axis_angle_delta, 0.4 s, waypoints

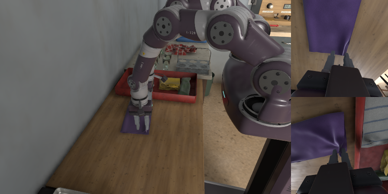R 476 -189 815, -5 0 -100, 9 -100 -1, 16. L 451 27 817, -7 3 -100, -99 -15 7, 31. Base. Camera 251 685 1419, 23 -81 -55, -97 -26 -2

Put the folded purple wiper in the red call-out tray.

right position: 0.4 -0.3 0.8; rotation: 0.14 -0.99 -0.01 0.4; gripper: 3.9
left position: -1.3 -0.1 1.0; gripper: 4.5
base: 0.0 0.0 0.0
